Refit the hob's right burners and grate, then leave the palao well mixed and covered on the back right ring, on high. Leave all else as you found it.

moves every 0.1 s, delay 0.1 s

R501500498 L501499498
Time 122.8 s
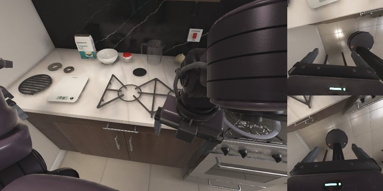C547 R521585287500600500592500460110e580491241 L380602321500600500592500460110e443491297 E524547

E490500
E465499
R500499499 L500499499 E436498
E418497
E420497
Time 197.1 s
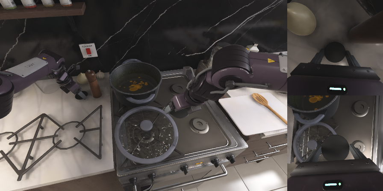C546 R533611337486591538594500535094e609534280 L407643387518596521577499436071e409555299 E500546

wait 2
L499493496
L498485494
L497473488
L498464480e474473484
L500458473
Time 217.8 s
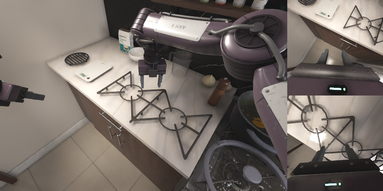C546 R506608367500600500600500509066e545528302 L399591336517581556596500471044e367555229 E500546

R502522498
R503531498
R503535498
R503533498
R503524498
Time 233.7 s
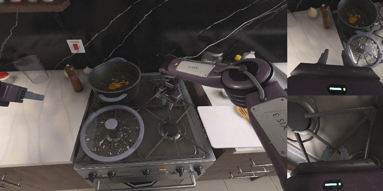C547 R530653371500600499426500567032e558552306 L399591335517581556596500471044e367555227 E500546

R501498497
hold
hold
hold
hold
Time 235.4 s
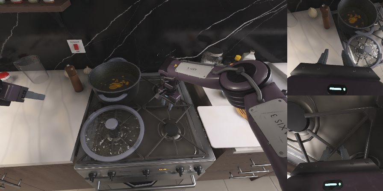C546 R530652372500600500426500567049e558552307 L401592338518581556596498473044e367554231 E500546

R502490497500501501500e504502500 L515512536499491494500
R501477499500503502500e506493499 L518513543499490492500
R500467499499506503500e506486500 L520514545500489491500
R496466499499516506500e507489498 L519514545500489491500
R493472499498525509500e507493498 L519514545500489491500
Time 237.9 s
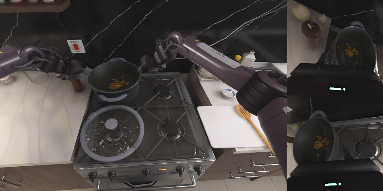C546 R496609400462577552592534517044e569559305 L421610390521576562592464513044e382548276 E500546

hold
R501499499
R502499499500500500500
hold
hold
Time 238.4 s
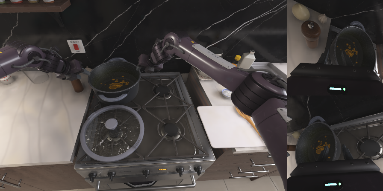C546 R495609401463576553592536513044e568559305 L421610390521576562592464513044e382548276 E500546

hold
hold
R501499498
hold
R501500499
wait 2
R500499499 L501499499
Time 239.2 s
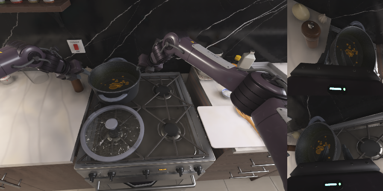C546 R495610401463576553592536513044e568559305 L421610390521576562592464513044e382548276 E500546

R499502501 L502502501
R498506503 L503506504
R497511506 L504511508
R495515509 L506515511
R493516510 L506516513
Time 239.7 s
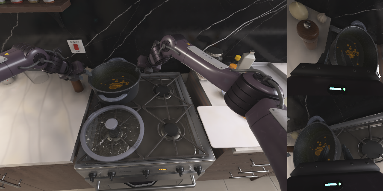C546 R493616406463576553592536513044e562561306 L422616395521576562592464513044e385549280 E500546

R494515510 L505515512
R496512507 L504511508
R498507503 L504507504
R500502499 L503502501
hold
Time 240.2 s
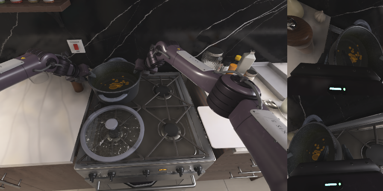C547 R490620409463576553592536514044e553562306 L424621399521576562592464513044e389552284 E500546

hold
R501499497500500500460 L501499499500500500460
R501500498500500500460 L500499499500500500460
R501499498500500500460 L501499499500500500460
hold
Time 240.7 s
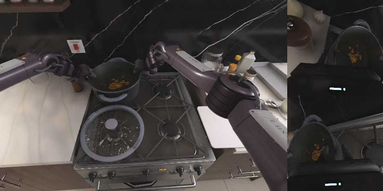C547 R490621409463576553592536513037e552562306 L424621399521576562592464513023e389552284 E500546

L501499498500500500470
R502499496501500500470
hold
hold
hold
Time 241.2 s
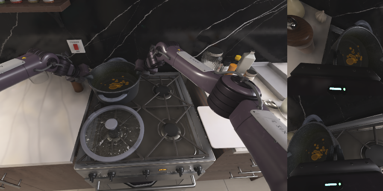C547 R490621409463576553592535515009e554562306 L423621399519576561592464516010e389552284 E500546

hold
R500498497499502501500
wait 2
R496497496 L507496498
R493494496 L511494499
R489489495 L514488499
R487482495 L517481500
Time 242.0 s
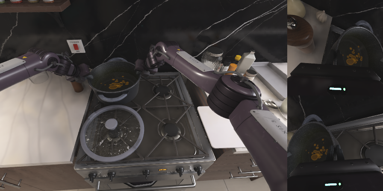C547 R491621409465577553593534513010e553561305 L423621399517577561592466517009e390552284 E500546

R487474495 L519473500e506490505
R491467493 L523466499
R501468492 L533468498
R512476492 L544475498
R521483494 L553481500
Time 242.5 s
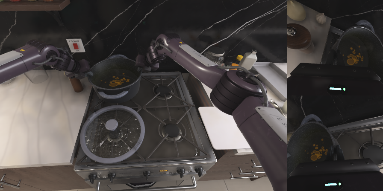C547 R497615408466578552594533513010e560559305 L429615398517578560593467518009e392548285 E500546

R524486497e514495499 L556483503
R524487497e514496499 L556485503e522497517
R523486496 L555484501
R522484496 L554482499
R522483496 L554482499
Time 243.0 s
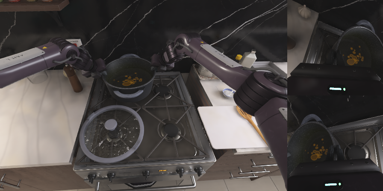C547 R515615408466578552594533512010e573559302 L447615399517579560593467517009e400547291 E500546

R523484496 L555483499
R523485497 L556483500
R523486498 L556483500e533497516
R523485498 L555483500
R522484498 L555482499
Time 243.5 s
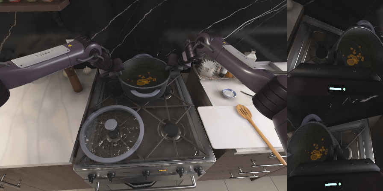C547 R536615409465578552593533512009e583559299 L468615400517579560593467517009e413547298 E500546

R522483497 L554483498
R521484497 L553483499
R519485498e493492503 L551483499
R513486498e490491505 L546484498
R506487497 L539486497
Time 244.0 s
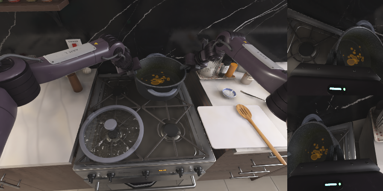C547 R557615410465578553593534512009e587557296 L489615402517578560593468516009e427549303 E500546

R495490497 L528490496
R487493497 L520493496
R482496496 L515495496
R482497496 L514495496
R486497496 L512495495
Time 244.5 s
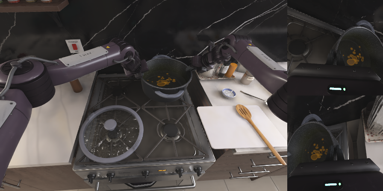C547 R561620411465578553593534512009e587559296 L493620402517578560593467516009e431552303 E500546

R490495496 L509493495
R493495497 L505495495
R496497497 L502496494
R497497497 L502497495
hold
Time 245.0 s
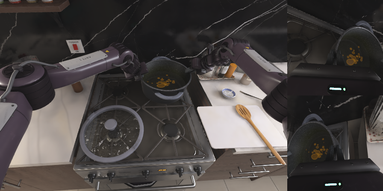C547 R561621412462576552592535515009e585559299 L493621403519577562592465516009e429553304 E500546

hold
L499499498500500500500
hold
hold
hold
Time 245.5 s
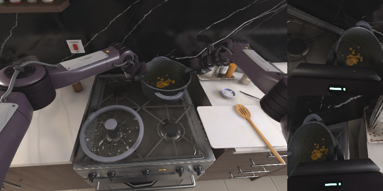C547 R561621412462576553592535515009e584559300 L493621403518577562592465516009e430554305 E500546

L498499498500500500500
hold
hold
hold
R498497497500502501525 L499499498500500500525
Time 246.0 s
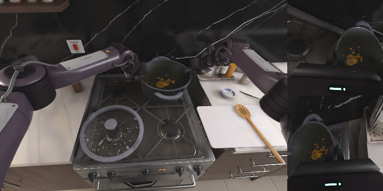C547 R561621413462576553592535515009e584559300 L493621403518577562592465516009e430553305 E500546

hold
hold
hold
hold
hold
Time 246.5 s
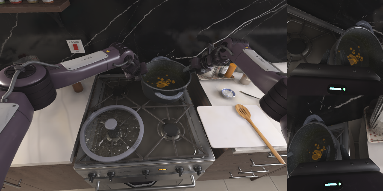C547 R561620413462576553592536514034e584560300 L493621404518577561592465516034e431554305 E500546

R500498496 L499497498501501499500
R501494493 L499492493501503499500
R504488488 L498486487
R509479481 L495477479
R514474474500500499512 L490473473501501500540
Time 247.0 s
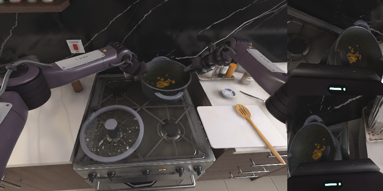C547 R563615409463576553592536513034e592559295 L493615398520576562592464514034e424551303 E500546

R520479464500500498500 L486478469503506501540
R523489457500500497500 L483488466504512502540e461492485
R525498455500500497500 L481496467505515503540
R525503455500499496500 L481501468505516503528
R525505455500499496500 L482502467505517503500
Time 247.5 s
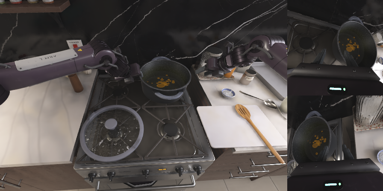C546 R577611387468578554594530513046e614560276 L484609382530572562594468491082e401548295 E500546

R525504455500500496500 L482502467506517503500
R526504454500500496500 L482502467506516503500e468500473
R526504454500500496500 L482502467506516503500
R526504454500500496500 L482501467506516503500
R526503455500500495500 L482502467505517503500
